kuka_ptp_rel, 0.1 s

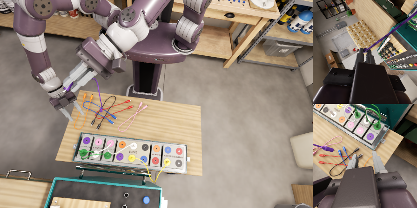R joints 34 38 21 103 -100 -38 30, 468 -300 135, 46 42 -78, 67 -74 -1, 44. L joints -35 9 10 95 -98 -11 -29, 503 -173 501, 62 -66 -42, 15 63 -76, 11. Torso joints 815. Base. Camera 706 28 873, -42 6 -90, -8 99 11

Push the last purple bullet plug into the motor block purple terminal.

L: PTP_REL {A1 0.00, A2 -0.04, A3 0.03, A4 0.02, A5 0.04, A6 0.00, A7 -0.05}
L: GRIP(0.0)
